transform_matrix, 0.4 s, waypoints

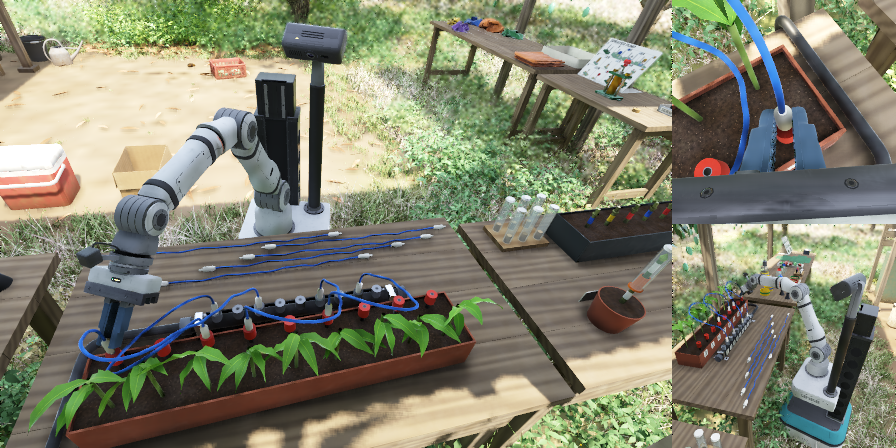R 781 -161 156, 70 -15 -70, -20 -98 1, 13. Base. Camera 1111 208 726, -77 3 -64, -2 100 6
matrix: 0.683 -0.198 0.703 0.781 -0.133 -0.980 -0.146 -0.161 0.718 0.007 -0.696 0.156; gripper: 0.013
base: 0.000 0.000 0.000

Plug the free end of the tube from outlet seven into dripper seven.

matrix: 0.691 -0.196 0.696 0.783 -0.134 -0.981 -0.143 -0.161 0.711 0.006 -0.704 0.140; gripper: 0.000
base: 0.001 0.000 0.001
